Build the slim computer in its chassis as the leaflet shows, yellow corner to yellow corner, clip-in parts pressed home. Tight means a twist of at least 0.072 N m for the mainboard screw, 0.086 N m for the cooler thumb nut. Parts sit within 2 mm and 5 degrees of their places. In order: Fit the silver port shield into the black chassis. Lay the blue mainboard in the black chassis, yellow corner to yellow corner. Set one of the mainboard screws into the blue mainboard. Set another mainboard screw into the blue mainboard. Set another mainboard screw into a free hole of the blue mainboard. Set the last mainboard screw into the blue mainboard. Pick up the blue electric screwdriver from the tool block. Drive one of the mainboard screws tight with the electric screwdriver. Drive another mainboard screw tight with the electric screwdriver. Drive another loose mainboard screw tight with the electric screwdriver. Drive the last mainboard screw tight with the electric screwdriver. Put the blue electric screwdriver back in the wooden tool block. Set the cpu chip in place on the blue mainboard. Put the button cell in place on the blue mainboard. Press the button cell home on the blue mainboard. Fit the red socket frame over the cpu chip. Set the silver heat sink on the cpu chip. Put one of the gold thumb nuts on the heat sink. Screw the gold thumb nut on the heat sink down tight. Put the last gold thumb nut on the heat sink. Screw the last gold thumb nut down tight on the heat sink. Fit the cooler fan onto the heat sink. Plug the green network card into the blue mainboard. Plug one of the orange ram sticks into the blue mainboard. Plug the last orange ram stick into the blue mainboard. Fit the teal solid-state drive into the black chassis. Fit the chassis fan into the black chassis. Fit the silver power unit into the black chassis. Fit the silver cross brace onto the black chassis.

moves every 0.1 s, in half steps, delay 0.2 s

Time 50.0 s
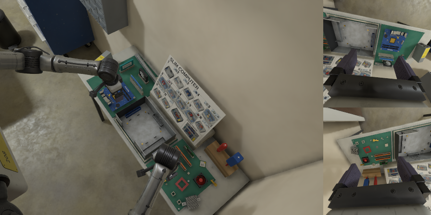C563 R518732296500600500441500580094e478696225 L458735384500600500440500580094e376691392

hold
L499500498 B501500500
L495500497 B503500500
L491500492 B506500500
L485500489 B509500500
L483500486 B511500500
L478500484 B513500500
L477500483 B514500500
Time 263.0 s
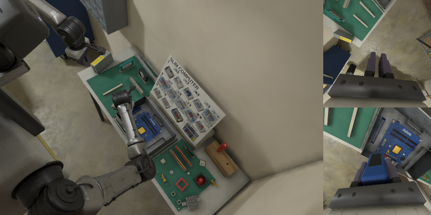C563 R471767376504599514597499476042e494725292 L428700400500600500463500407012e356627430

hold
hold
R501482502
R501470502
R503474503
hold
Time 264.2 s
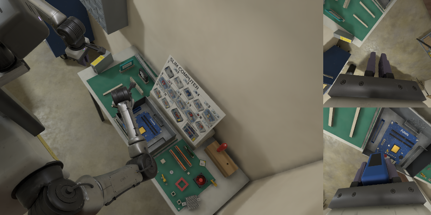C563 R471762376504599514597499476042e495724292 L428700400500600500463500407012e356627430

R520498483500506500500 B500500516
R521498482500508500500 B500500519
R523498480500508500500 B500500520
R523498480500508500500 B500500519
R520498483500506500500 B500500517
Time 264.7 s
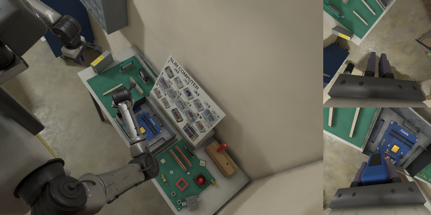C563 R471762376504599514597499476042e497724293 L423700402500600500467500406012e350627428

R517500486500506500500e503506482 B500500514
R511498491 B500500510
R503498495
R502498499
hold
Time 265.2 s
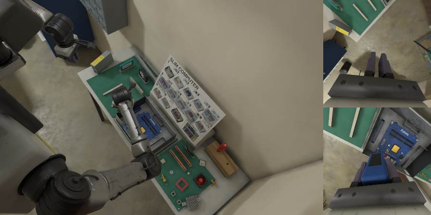C563 R471762376504599514597499476042e499725294 L416700403500600500472500404012e342627425

hold
hold
hold
R500496500 L500504500
Re503508503 L500510500e500510500
Re504514505 L500516500e500518500
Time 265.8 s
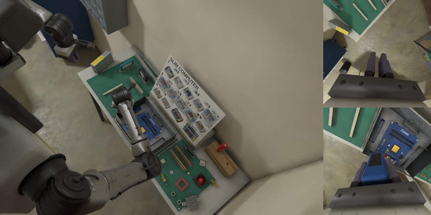C563 R471762376504599514597499476042e499725294 L416700403500600500472500404012e342627425

Re505518506 L500522500e499524498
Re507518508 L500526500e500526500
Re507524508 L500530500e500532500
Re508526509 L500534500e500536500
Re506530510 L500538500e500540500
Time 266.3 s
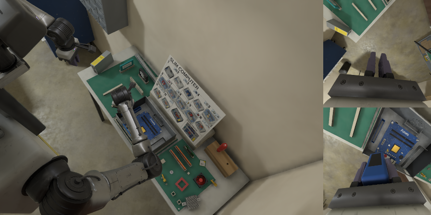C563 R471762376504599514597499476042e500728295 L416705403500600500472500404012e342631425

Re508530512 L501542502e500542500
Re506530513 L500544500e500542500
Re506530513 L500544500e500542500
Re506530513 L500544500e500542500
Re507530515 L500544500e500544500
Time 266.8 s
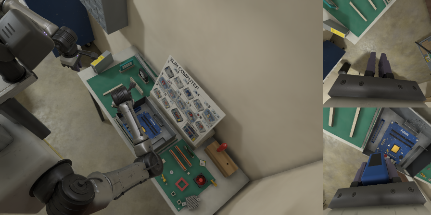C563 R471762376504599514597499476042e502736297 L416716403500600500472500404012e342642425

Re506530516 L500542500e500544500
Re505530515 L500540500e499542498
Re505528515 L500536500e499538498
Re503524513 L501532502e500534500
Re502520511 L501528502e500530500
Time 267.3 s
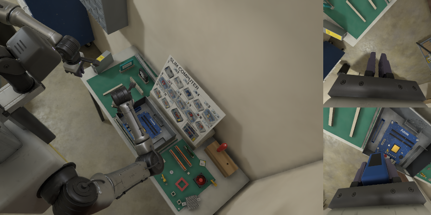C563 R471762376504599514597499476042e504744301 L416726403500600500472500404012e342653425

R501500502e502516509 L500524500e500524500
Re504512507 L500520500e500520500
L500514500e500514500
hold
hold
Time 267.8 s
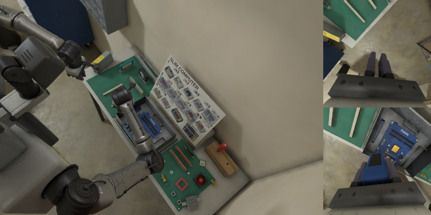C563 R471762376504599514597499476042e504749304 L416734403500600500472500404012e342660425

R500494500500502500500
R502472499498512501500e515480511
R507444496498524501500e531454521
R531420487497540503500e553432515
R557416474497552505500e573416495
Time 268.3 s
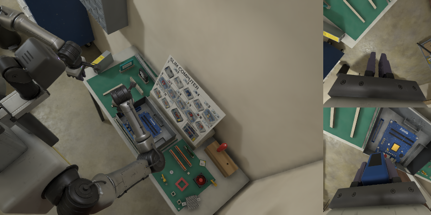C563 R471758376504599514596500470042e505748305 L416734403500600500472500404012e342661425

R586442462497556505500e588410464
R604470455495554504500e594410431
R613490450495550504500e590410411
R614496448497548503500e576406410
R615498450497548503500e560414411
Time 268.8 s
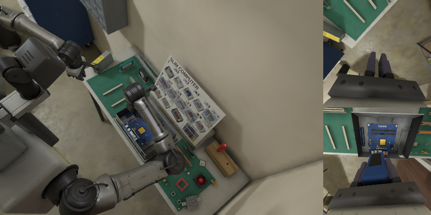C563 R487744369506599509576502435042e524728300 L416734403500600500472500404012e342661425

R615498450497548503500e541442414
R613498450497546503500
R611498451497546500500
R613498450497546500500
R614498451496546498500
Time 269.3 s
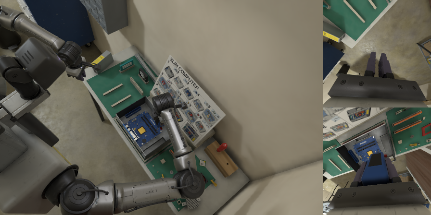C563 R517744356505600504542501409042e538711277 L416734403500600500472500404012e342661425

R614498451497546497500
R612496453497546497500
R611498451499546498500
R611498451497546497500
R613498450497548497500
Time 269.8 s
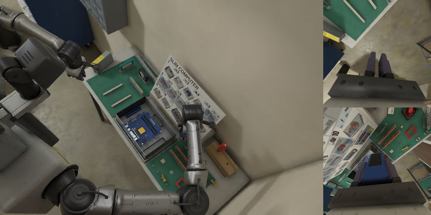C563 R547744343507600499501499400042e540708262 L416734403500600500472500404012e342661425

R614498451497548497500
R614498451499546496500
R614496451498546494500e502486506
R612496453498546494500e503482516
R614496454498546494500e502482530
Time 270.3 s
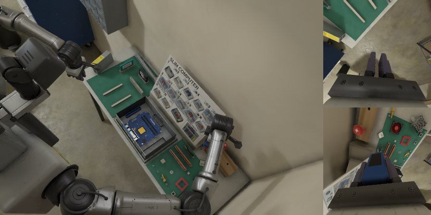C563 R579744328507600493455497411042e541705258 L416734403500600500472500404012e342661425

R611498454499546493500
R606500458499542493500
R580524467498532494500
R552550481498520494500
R523556493497510497500
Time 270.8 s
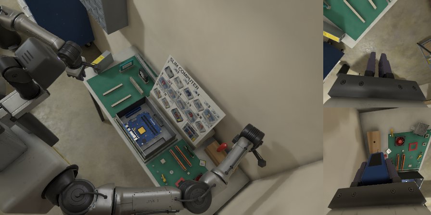C563 R608744316508599489424499436042e541701266 L416734403500600500472500404012e342661425

R506544500
R501532504
R500526503
R500516503
hold
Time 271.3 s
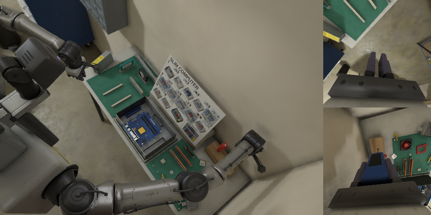C563 R612756314509599487419499441042e540705275 L416734403500600500472500404012e342661425

hold
hold
R500514500
R500532500
R500544500
R501544502
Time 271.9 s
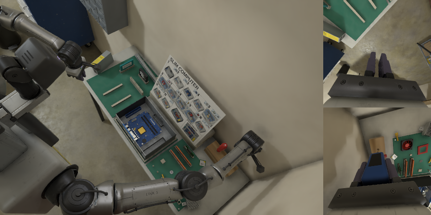C563 R612759314509599487419500441042e539706276 L416734403500600500472500404012e342661425

R501542502
R500536500
R500520500
R500504500
hold
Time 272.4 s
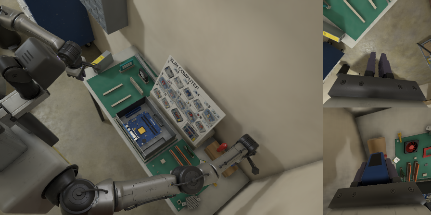C563 R612770314509599487419499441042e537710281 L416734403500600500472500404012e342661425

hold
hold
hold
R501500502502500499518
hold
hold
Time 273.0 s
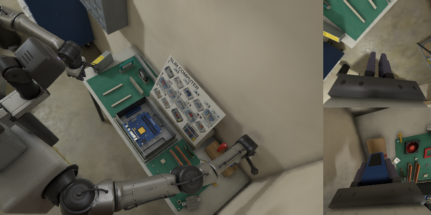C563 R612771314509599487419500441042e537711281 L416734403500600500472500404012e342661425

hold
hold
hold
hold
hold
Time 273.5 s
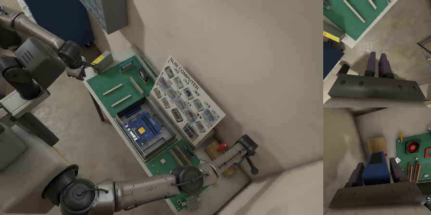C563 R612771314509599488419500441060e537711281 L416734403500600500472500404012e342661425

R502486499
R502464499
R499442498
R496432498498502501500
R479438497498516501500
R451454498498538501500
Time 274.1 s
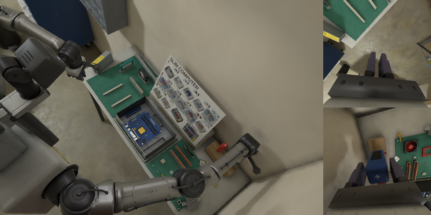C563 R612765314509599488419501441060e539709277 L416734403500600500472500404012e342661425

R423474493496558501490
R404492493494570502500
R400510494493574501500e497518442
R400528494490574501500
R414556493489564499500
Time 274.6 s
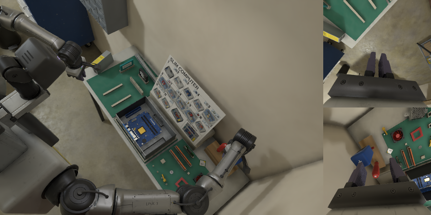C563 R598754313504598483403499474060e540709262 L416734403500600500472500404012e342661425

R439588497492544499500
R467610499497524500500
R487618501
R497618500
R498616501
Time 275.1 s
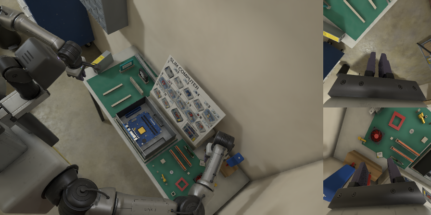C563 R580771312495597477402500521050e537718255 L416734403500600500472500404012e342661425

R498604501500500500500
R500582500
R503550500
R503520500
hold
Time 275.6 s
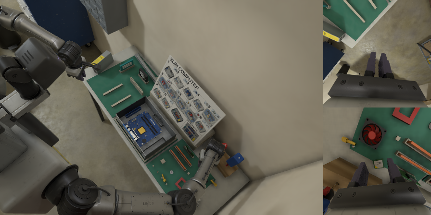C563 R579799312494597477402500522050e533729262 L416734403500600500472500404012e342661425

hold
hold
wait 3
R501516502500500500485
R501532504
R498538504
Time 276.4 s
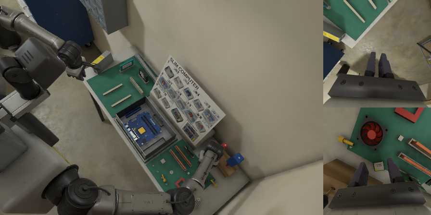C563 R579801312495597477402500522050e532730263 L416734403500600500472500404012e342661425

R500532503
R502524499
R500518500
R500514500
R500510500
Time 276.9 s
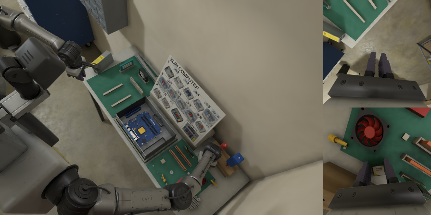C563 R580809313495597477402500522035e530733268 L416734403500600500472500404012e342661425

hold
hold
R500500500500500500496
hold
hold
hold
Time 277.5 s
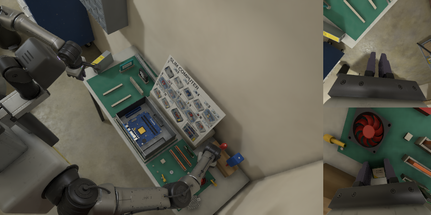C563 R580811313495597477402500522035e530734269 L416734403500600500472500404012e342661425

R500500500500500500496
hold
R500500500500500500496
hold
R500496500
R500472500e511482485
R500444500
R500412500500498500500
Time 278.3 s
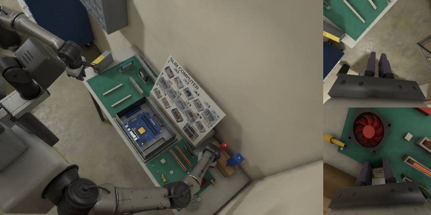C563 R579811313495597477402500522029e530734269 L416734403500600500472500404012e342661425

R491394505501492502500
R469400522507474505500
R442422537509452508500
R421456550511436506500
R412482558511428506500
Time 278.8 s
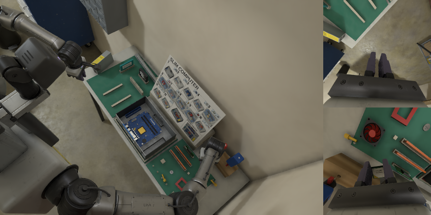C563 R577789315496598478401499514029e535725258 L417734403500600500472500404012e342661425

R409498560511424506500e500502503
R408502562512422505500
R409500560511422504500
R408500559510424502500
R409500560509424498500
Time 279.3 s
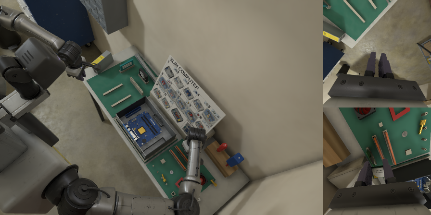C563 R555783329503599488413496452029e535724256 L416734403500600500472500404012e342661425

R409500560507424496500
R411500559506424495500
R411500559505424493500
R411500559503424492500
R411500559503424492500
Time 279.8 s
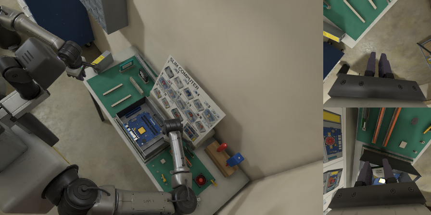C563 R533783343509600498458502409029e533728264 L416734403500600500472500404012e342661425

R411500559502424490500
R412502558499426487500
R415516558500428484500
R421536553499434487500e476510566
R451562532499460493500
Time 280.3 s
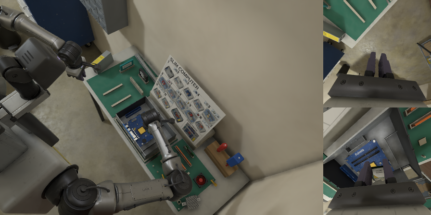C563 R508784360516598509533504406029e530730280 L416734403500600500472500404012e342661425

R481578511500484497500
R497578500
R500560497
R501532502
hold
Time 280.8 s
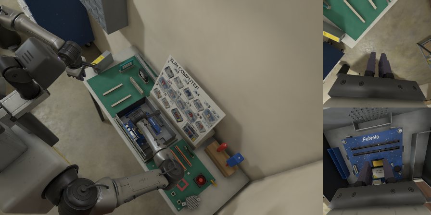C563 R496799367519597514561500421029e524736289 L416734403500600500472500404012e342661425

R500500500
hold
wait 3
R500510500
R500518500
R499520498
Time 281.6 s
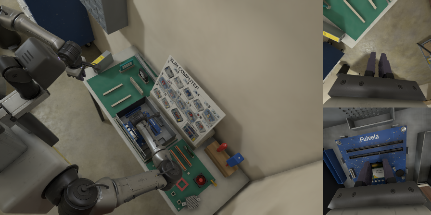C563 R496803367519597515561500421029e523738289 L416734403500600500472500404012e342661425

R500514500
R500508500
hold
hold
R499502498500500500510
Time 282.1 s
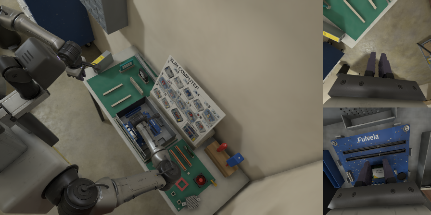C563 R497807367519597515561500421029e522740289 L416734403500600500472500404012e342661425

R499502498500500500505
hold
hold
R502496499
R502484499
R501474502
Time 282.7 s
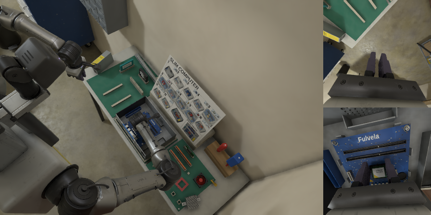C563 R496807367519597515561500421039e522740289 L416734403500600500472500404012e342661425

R501470502
R500478500
R500490500
hold
hold
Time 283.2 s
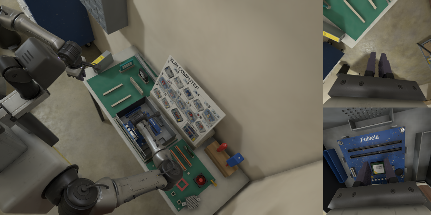C563 R497801367519597515561500421034e523737289 L416734403500600500472500404012e342661425

Re507486508
Re516464518
Re519448528
Re519442534
Re516442534
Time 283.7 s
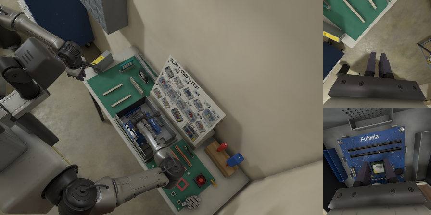C563 R497801367519597515561500421034e525734291 L416734403500600500472500404012e342661425

Re512442535
Re507440539
Re504440539
Re499444541
Re496452535
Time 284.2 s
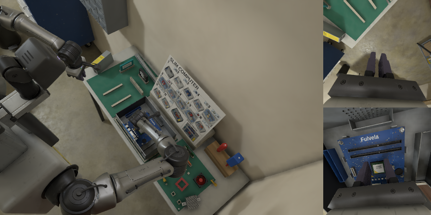C563 R497801367519597515561500421034e528719300 L416734403500600500472500404012e342661425

hold
hold
hold
R500472500500500500516
R502442499e513460494
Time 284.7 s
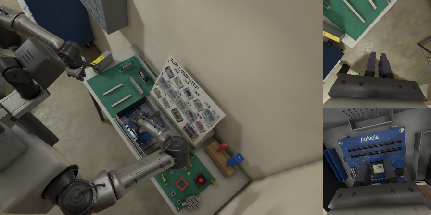C563 R497801367519597515561500421034e528710306 L416734403500600500472500404012e342661425

R509414489497500503500e522436483
R520406474495500507500e531430462
R536422450489500515500
R553450424483500520500
R563476408480500526500
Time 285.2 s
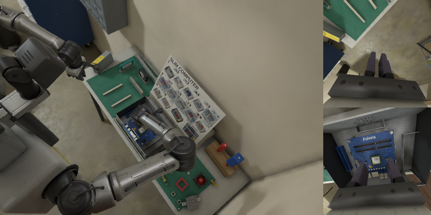C563 R499783364515598513561501421050e532698302 L416734403500600500472500404012e342661425

R565492404478500527500
R568500404478500527500
R568500404478500527500e516490409
R569498403478500527500e510494417
R569498403480498526500e506500421
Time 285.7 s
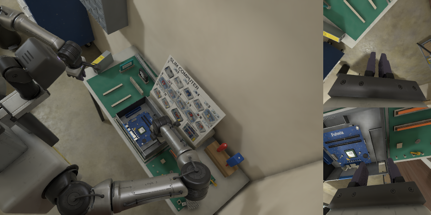C563 R514779342495600496561500421050e541692277 L416734403500600500472500404012e342661425

R568498404481498527500e502502432
R565506407480500526500
R561528415481500524500
R550556430483500520500
R531584457489500512500
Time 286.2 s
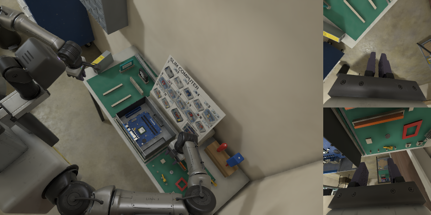C563 R534779315470593477561500421050e542692258 L416734403500600500472500404012e342661425

R513600481e496550538
R502590496
R500566500
R501534502
R501512502
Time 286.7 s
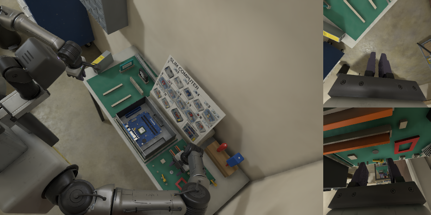C563 R539800307463588471561500421050e541703261 L416734403500600500472500404012e342661425

hold
hold
hold
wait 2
R484504490500500500496
R469510479e498514473
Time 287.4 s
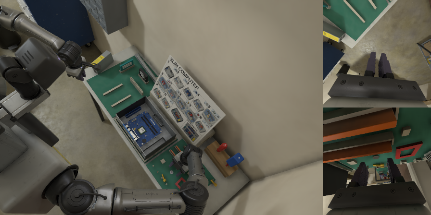C563 R540803307463588471561500421050e541706263 L416734403500600500472500404012e342661425

R468518478e496518474
R476522484
R488522495500498500496
R496522498
R500516500500500500496
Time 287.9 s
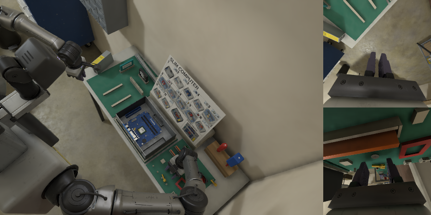C563 R534807303463588471561500421042e540708259 L416734403500600500472500404012e342661425

R500510500
R500504500500500500496
R500502500
R502502499500500500496
hold
